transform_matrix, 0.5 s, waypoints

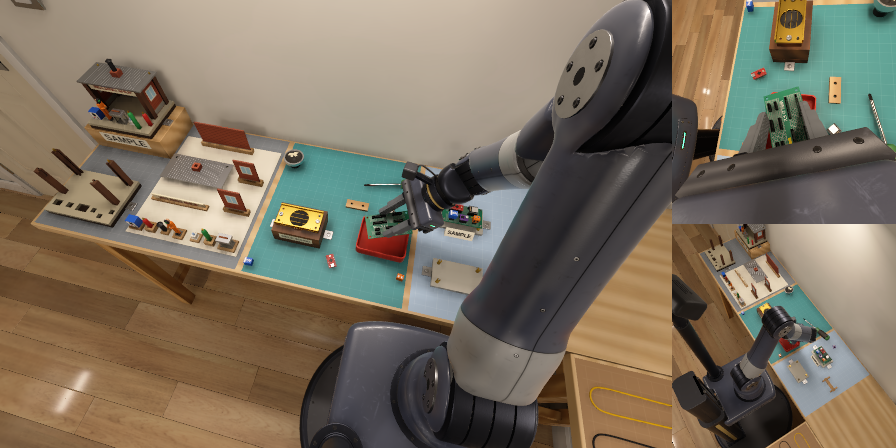R 380 144 105, -14 60 -78, 94 33 8, 46. Base. Head 14 60. Camera 6 170 706, 49 12 -86, 24 -97 0
matrix: -0.305 0.941 -0.144 0.380 0.727 0.328 0.603 0.144 0.615 0.079 -0.785 0.105; gripper: 0.046
base: 0.000 0.000 0.000
head: 0.242 1.042

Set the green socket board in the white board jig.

matrix: -0.086 0.996 -0.003 0.293 0.770 0.069 0.635 -0.043 0.632 0.053 -0.773 0.090; gripper: 0.036
